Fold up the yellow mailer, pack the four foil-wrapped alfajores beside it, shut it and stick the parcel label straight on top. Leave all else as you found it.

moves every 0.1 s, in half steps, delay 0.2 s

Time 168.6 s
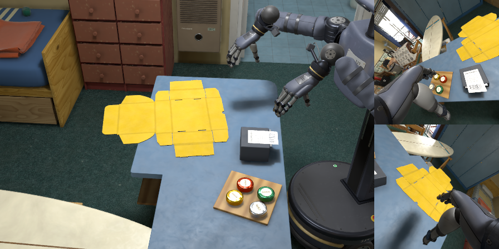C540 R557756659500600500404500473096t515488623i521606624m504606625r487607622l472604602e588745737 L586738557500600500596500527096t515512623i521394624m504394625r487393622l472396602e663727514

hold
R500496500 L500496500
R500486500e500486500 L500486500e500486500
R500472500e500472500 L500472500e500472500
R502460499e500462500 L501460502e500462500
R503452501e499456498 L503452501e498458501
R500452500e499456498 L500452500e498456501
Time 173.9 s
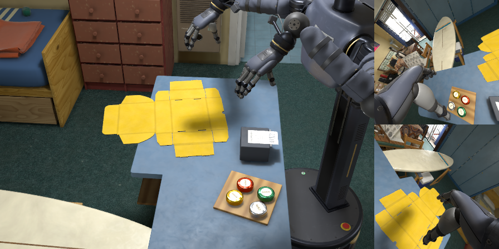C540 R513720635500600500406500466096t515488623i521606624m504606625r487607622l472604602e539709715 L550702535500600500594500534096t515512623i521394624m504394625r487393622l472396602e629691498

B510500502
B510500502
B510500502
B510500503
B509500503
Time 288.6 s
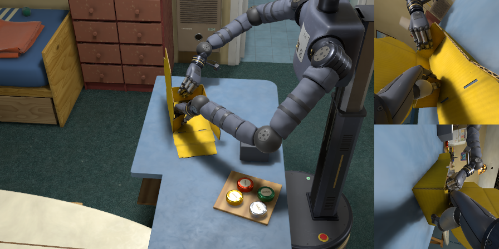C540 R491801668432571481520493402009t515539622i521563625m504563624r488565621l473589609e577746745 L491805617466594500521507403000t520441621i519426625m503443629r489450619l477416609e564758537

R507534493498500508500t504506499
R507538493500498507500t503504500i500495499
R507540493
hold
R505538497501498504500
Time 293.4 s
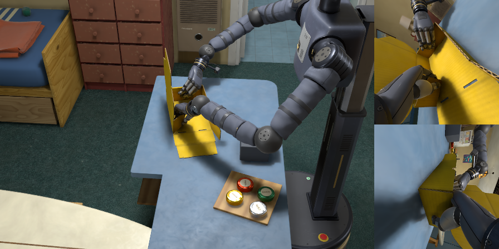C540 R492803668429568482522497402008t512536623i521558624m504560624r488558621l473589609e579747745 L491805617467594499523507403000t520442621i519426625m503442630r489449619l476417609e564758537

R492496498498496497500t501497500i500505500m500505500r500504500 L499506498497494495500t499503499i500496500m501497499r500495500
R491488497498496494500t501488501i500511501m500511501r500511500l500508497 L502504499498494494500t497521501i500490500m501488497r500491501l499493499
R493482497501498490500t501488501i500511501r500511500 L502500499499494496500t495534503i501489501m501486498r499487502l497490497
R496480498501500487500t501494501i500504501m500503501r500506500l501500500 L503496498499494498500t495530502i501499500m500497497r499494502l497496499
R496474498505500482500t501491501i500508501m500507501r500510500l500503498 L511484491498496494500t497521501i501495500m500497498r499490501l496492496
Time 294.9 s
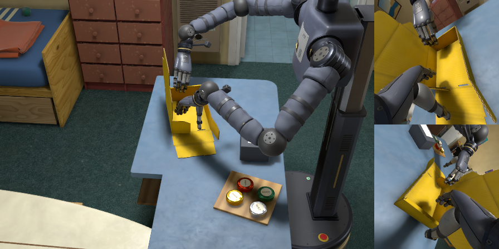C540 R490786665475597497511499401079t515499624i521594626m504594625r488594622l473601604e560729738 L501789607489599493557501418096t515512623i521394624m504393625r488394621l473399604e567753528

R520500454499530498500l500498501 L522488490509464499500
R519502452499530498500l500497501 L520492490508464502500
R519504452498530497500e488490489 L521494491508464502500
R515518461499524498500 L521496491509464503500
R511536473499516498500 L522498493509464503500
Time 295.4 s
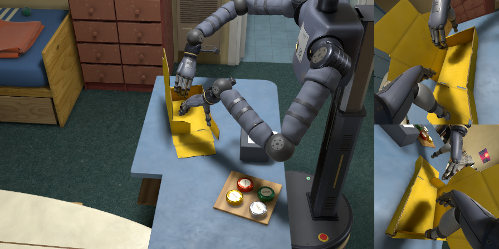C540 R496786654478598503484500401079t515499624i521594626m504594625r488594622l472596606e558727736 L507786604491600498581506442096t515512623i521394624m504393625r488393622l473399604e573756525

R507562486499508498500 L522498493509464503500
R501578494500504500500 L521496496508464505500
R501574502 L520498494508464505500
R501558502 L520498494509464503500
R503540501 L522498493509466503500e519522514
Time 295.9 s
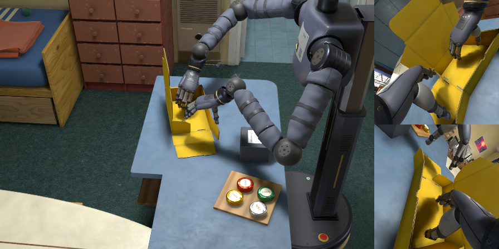C540 R498800648480598505473500404079t515499624i521594625m504594625r488594622l472596606e557732732 L512785602487599503595514473096t515512623i521394624m504393625r488393622l473399604e581763526

R506528501 L523498492508466505500e517522515
R506524501 L522498493508464505500e517526522
R505532504i501501500 L520498494509464503500e516526525
R505534504i502502500 L509500496506476501500
Rt503501500
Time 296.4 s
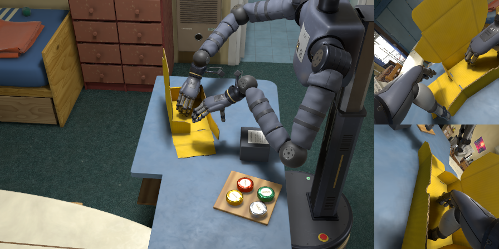C540 R498807648478598504473498404080t513499624i519593625m504594625r488594622l472596606e558737731 L518784600480598507598519508096t515512623i521394624m504393625r488393622l473399604e586770531

Ri503503500 L494504502
Rt504501501i504503500
Ri504504500 L496502501500500500500
Rt505502501
Ri505505500 Lm500501500
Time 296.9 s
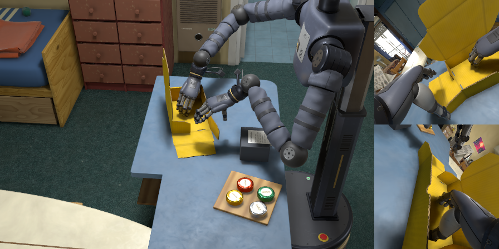C540 R498807648478597504472498404080t513498624i519592625m504594625r488594622l472596606e558737731 L520784600479598507597519516096t515512623i521394624m504393625r488393622l473399604e587772533

Rt505502501 Li499500500m500511501r500505501l499497499
Rt506502501 Li497500500m500536491r500528499l500512504
Ri505505499 Li495500500m501555469r501560478l504544501
Rt506502500i505506499 Lm502549455r502560452l507562477
Lm501526463r502536448l505548454
Lm501508478r501509465l503520457
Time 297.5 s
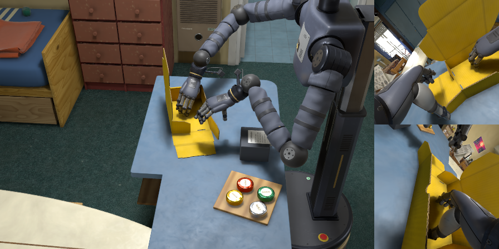C540 R498807648478597504472498404079t514499625i520593626m504594625r488594622l472596606e558737731 L520784600479598507597520516085t515512623i518394624m505430616r487424619l473414608e588772533

Li499498499m501502493l501502479
L494502499m500501495
Lm500500497l501500498
Rt506503501
hold
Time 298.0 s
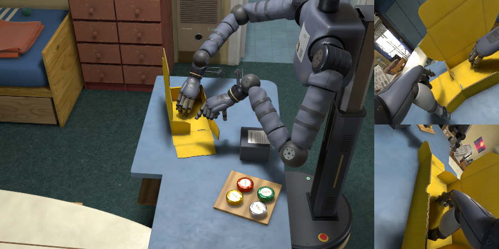C540 R498807648478597504472498404080t514499624i521594625m504594625r488594622l472596606e558737730 L520783600479598507597520516070t515512623i515397625m506457577r490460566l479462563e588772533

hold
Rt507503501 Ll500499499
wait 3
Rt507503500
Ri503504500
hold
R507534503
hold
hold
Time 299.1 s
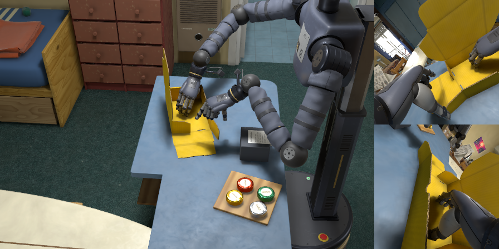C540 R498807648478597504473498404080t515499624i521595625m504594625r488594622l472596606e558737731 L520783600479598507597520516070t515512623i515397625m506456574r490460566l479461560e588772533

Rt507503501
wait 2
L490542499500502500500t500497501i499500500
Ri502504500 L486580497i499500500
L482586495501502502500i500499500
Rt508503501 L474570493502502503500i501500500
L459542488504502502500
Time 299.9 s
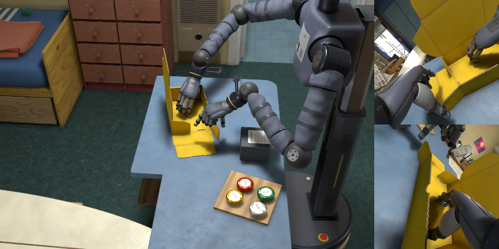C540 R498807648478597504473498404080t515499624i521594626m504594625r488594622l472596606e558737731 L518794600479598507597520515068t515510624i515398625m506456574r490460566l479461560e591773532

Ri503504499 L446516487504502499500t500503499i500496499e481488493
L438504493508502497500e468486499
L440506503511502495500t500503499e468492509
L451508520512502492500
Rt508503501 L462510537514502488500
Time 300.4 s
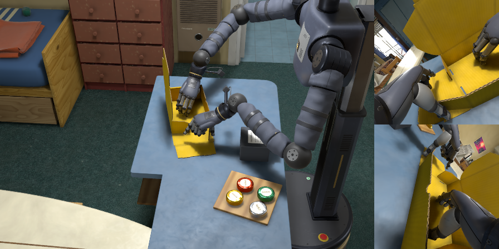C540 R498807648478597504473498404080t515499624i521594626m504594625r488594622l472596606e558737730 L506801598479597513597519514071t515512623i515396624m506456574r490460566l479461560e590772531

L473512554515502486500
Ri502504499 L481514562513500487500
L486512566513500487500
L489512567514500488500
L488510570513500494500t504501500
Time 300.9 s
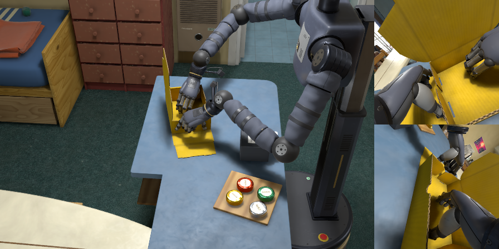C540 R498807648478597505473498404080t515499625i521594625m504594625r488594622l472596606e557737730 L499803610490596525599507514071t513512623i514396624m506456574r490460566l479461560e582773541

L488506565511500498500t505501500i502497499e484506541
L490504540507500500500t504501500
L494504513503500501500
Rt509503500 Li501495499
Li501495498
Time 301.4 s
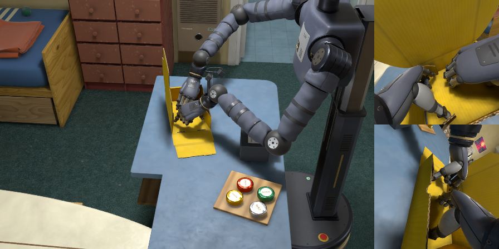C540 R498807648478597505473499404080t515499625i521594625m504594625r488594622l472596606e557737730 L497804625493594534599502514071t516512623i515397625m506456574r490460566l479461560e577775552

Li501495498
Lt500501500i500497499
Lt499501499
L497502495499500498500t499496501i499510502
Ri502503500 L500502471491500497500t499488502i499516502
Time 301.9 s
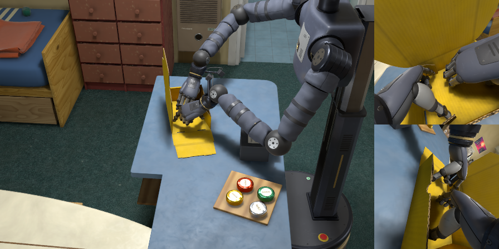C540 R498807648478597505473499404080t515499624i521595625m504594625r488594622l472596606e557737730 L498805625493594534599502514073t517512623i516392623m506456574r490460566l479461560e577775552

L503500446482500495500t499485502i499514502
L503498438477500494500i500513491
Rt509504501 L504496440474500493500i500512485
Ri503503501 L504494445471500495500i501512483
L504494447469502496500t500500497i500503492
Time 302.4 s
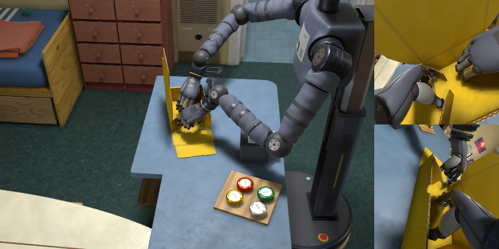C540 R498807648478597505473499404080t515499624i521595625m504594625r488594622l472596606e557737730 L499804614497598520599501514046t515497627i515414621m506456574r490460566l479461560e577773547

L502498456476510499500t500496493i501502496
L500502460482520502500t500492487i500501499
Ri502503499 L499506465488528503500t500489483e506476451
Rt503505501i500503500m500499500 L496508469492532505500t501482493i501510497m500500499r500499499l500500498
Rt501509501i500499500m500498500 L495508470494534506500t499503503i500500499m500501500r501500500l500500499
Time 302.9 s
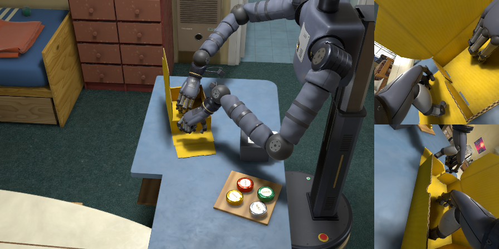C540 R498807648478597504473498404080t515500624i521594626m504594625r488594622l472596606e558737731 L501803600497600498600503503035t516489616i516422608m506456574r490460566l479461560e576769540

Rt501514501i500497501m500497500 L496510469494536506500t500501498i500498500
Rt502516501i501496500m500497500 L495508467494536506500t500504494m500500501r500500501l500500501
L496508469494534506500t500499493
Rt503513501i502496500 L495508470494534506500
Rt503510501i502497501m500501500 L495510470494534506500
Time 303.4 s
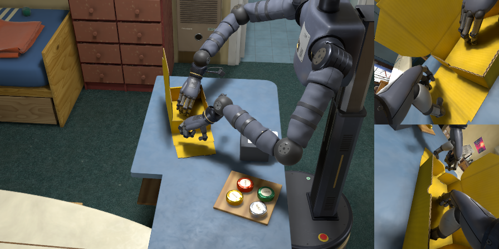C540 R498807648478598504473498404078t512500624i519595626m504591625r488594622l472596606e558737731 L501804591489599494595509470029t516484608i516423607m506457574r490460566l478461559e580762526

Rt503508501i502498501 L495512467494534506500
Rt503506501i502499500m500502500 L495510467494536506500
Rt503504501i502500500 L496510469494536506500
Rt503505501 L496510469494534506500
L496510469494534506500
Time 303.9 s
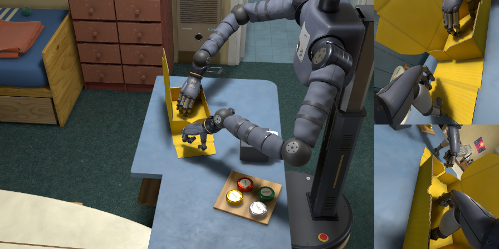C540 R498807648478598504473498404078t512500624i519594626m504592625r488594622l472596606e558737731 L501805583480598493579512440029t516484607i516423607m506456575r490460566l478461560e583753515

L495508470494532506500
Rt503508501i502499500 L494506480496520505500
Rt503509501
Rm500499500
hold
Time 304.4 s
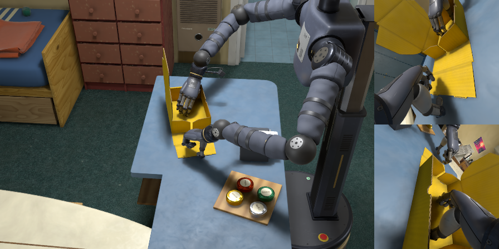C540 R498807648478598504473498404079t512499624i519594626m504592625r488594622l472596606e558737731 L501806576473596495561513422029t516484607i516423607m506456575r490460566l478461560e584743508

Rt503507501i502500501m500501500
Rt503505501m500501500
Rt503504500i502501500 L497504499
Rt503506501i502500500
Rt503511501i502498500m500499500 L497502499
Rt503509501i502499501
Rt503507501i502500500m501500500
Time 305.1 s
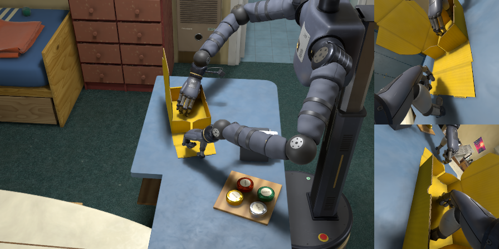C540 R498807648478598504473498404079t512499624i519594626m504593625r488594622l472596606e558737731 L501807576473596494561513422029t516484607i516423607m506456575r490460566l478461560e584743508

Rt503505501m500501500
Rt503503501i502501500 L494516502
L494534502501500497500
Rt503503500i502502500m500501500 L494538509
Ri502502500 L492522524
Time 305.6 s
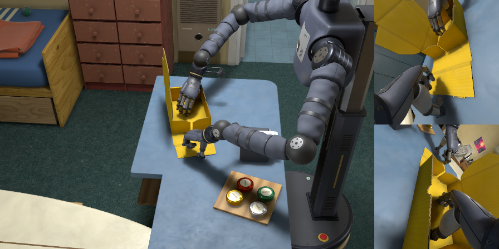C540 R498807648478598504473498404079t512499624i519594626m504593625r488594622l472596606e558737730 L501808576473596495561513422029t516484607i516423607m506456575r490460566l478461560e584744508

Rt503506501i502500500m500499500 L491498527
Rt503505501i502500500m500499500 L493482519
Rt503504501i502501500m499500500 L492466517t503498499
Rm500501500 L494460516t504497498
Rt503504501 L494478513t504496498
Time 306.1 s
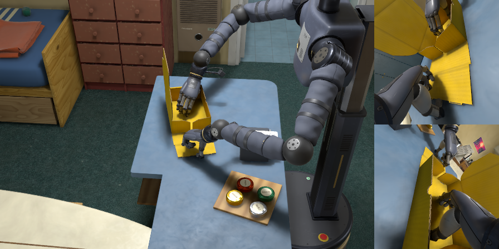C540 R498807648478597504473498404080t512498624i519593625m504593625r488594622l472596606e558737731 L501809579474596494562512422032t513486608i516423607m506456575r490460566l478461560e583746510

Ri502502500 L495514503
Rt503503501 L497532492t505496497
Ri502503500 L499526484t505496497
L497520485
L497522492
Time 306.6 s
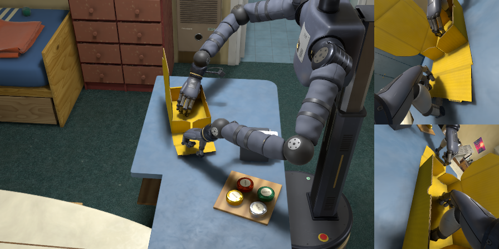C540 R498807648478598504473498404080t512498624i519593625m504593625r488594622l472596606e558737731 L501808578474596494561512422029t516483607i516423607m506456575r490460566l478461560e583745510

L496522505499500498500t500501500e493504504
Ri502502500e501506497 L493512522t498503501
Rt503503500i502501500 L492502524t497503501
L493496519
L493482514
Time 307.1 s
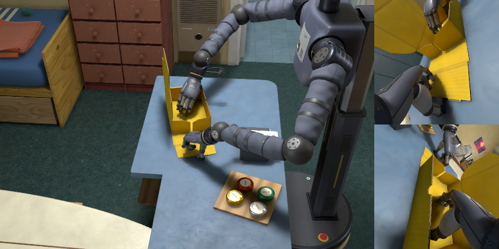C540 R498807648478597504473498404080t512499624i519594625m504593625r488594622l472596606e557737731 L501811579474596494561511422029t516484607i516423607m506456575r490460566l478461560e583745510

L492464513
Rt503503501 L492454517
L491452520
Ri502502500 L490448525t502497498
L489442534
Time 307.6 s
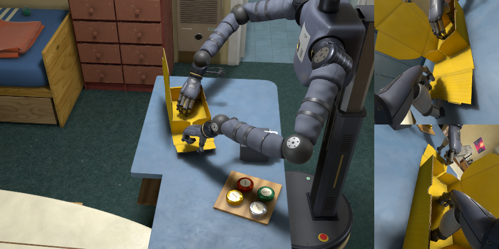C540 R498807648478597504473498404080t512498624i519593625m504593625r488594622l472596606e557737731 L501803581474596494561512422031t514486608i516423607m506456575r490460566l478461560e582744509

L486438545t502497498
L486438552
Rt503502501 L484444560t501498499
L483452566
L485462572t501500500
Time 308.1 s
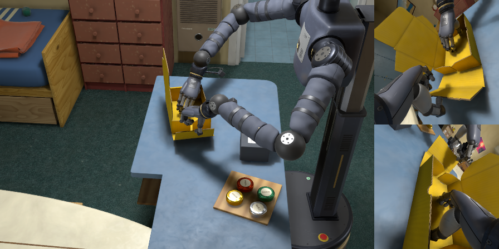C540 R498807648478597504473498404080t512498624i519594625m504593625r488594622l472596606e557737731 L499787591474596494561512422028t516482606i516423607m506456575r490460566l478461560e576742512

L484472575
L484484577t500501500
L483494580t500501500
L483504580
L484512577t500501500e464514562
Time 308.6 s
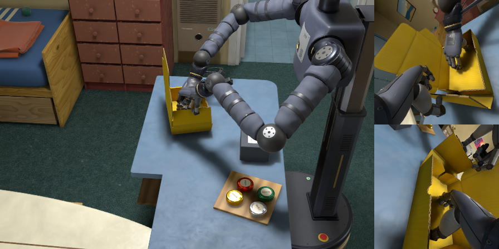C540 R498807648478598504473498404080t512498624i519594625m504593625r488594622l472596606e557737730 L496778610474596494561512422028t517482606i516423607m506456575r490460566l478461560e564745524

L488514541e482506531
L497508478t500501500
L503506431
L507510419t500501500
L506518422
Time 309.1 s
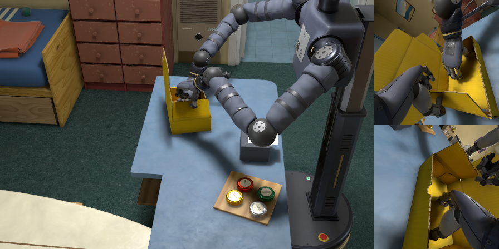C540 R498807648478598504473498404080t512499624i519594625m504593625r488594622l472596606e557737730 L495780618474596494561512422029t516483607i516423607m506456575r490460566l478461560e558748533

Rt503503500 L505524423
L505524427
L503514431
L501488440
L503454450502500496500
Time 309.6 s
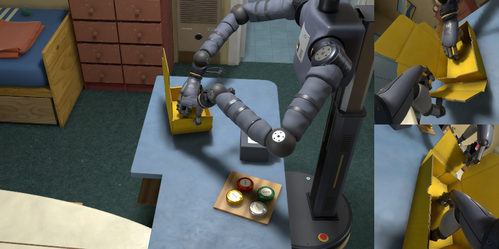C540 R498807648478598504473498404080t512499624i519594625m504593625r488594622l472596606e557737731 L499784597474596494561512422029t516484607i516423607m506456575r490460567l478461560e571744517

L506448458507500493500
Rt503502501 L513476461516500485500
L517502460523502480500i500499500
L520516461526502478500
L520518461528500477500t500501500
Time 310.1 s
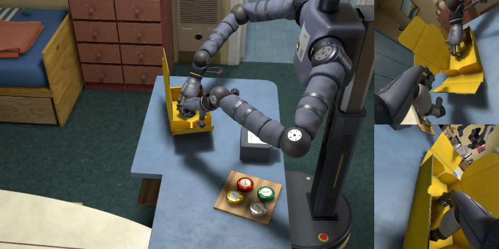C540 R498807648478598504473498404080t512499624i519594625m504593625r488594622l472596606e557737731 L503775584481598503562514423029t516484607i516423607m506456575r490460566l478461560e579735507

L521520463529500474500
L521520463530500476500t500501501i500499501
L521520463528500477500
L523520461528502477500t499501501i499499501
L522522464528502477500
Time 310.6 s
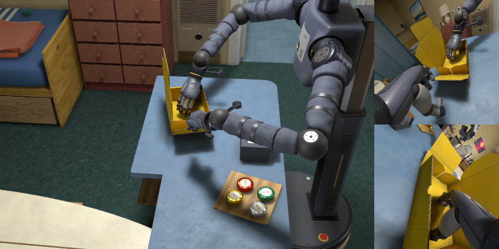C540 R498807648478598504473498404080t512498624i519594625m504593625r488594622l472596606e557737731 L511780574501596529565521427031t516485607i516421608m506456575r490460566l478461560e589732500

L516516473521500481500e514500496
L504508488511500491500e503496498
hold
hold
hold
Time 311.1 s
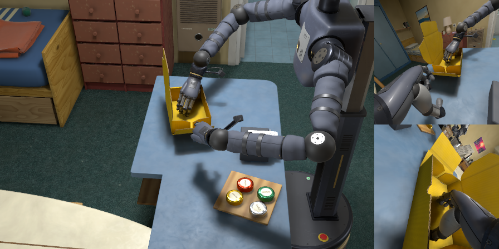C540 R498807648478598504473498404080t512498624i519594625m504593625r488594622l472596606e557737731 L516782568514588546568525431032t515485608i516420609m506456575r490460566l478461560e594732499

hold
Lt501501501i500499502
Lt501504508i500494510m500499511r500501504l501500501
Lt502513514i502484515m499491531r500500523l502503513
Lt500521514i503481513m498462547r497477549l499491538
Lt498521507i505485506m498441538r497445551l493459547
Lt501514501m499447519r496435530l491438530
Lt499506499i503495499m500474502r500454507l494445506
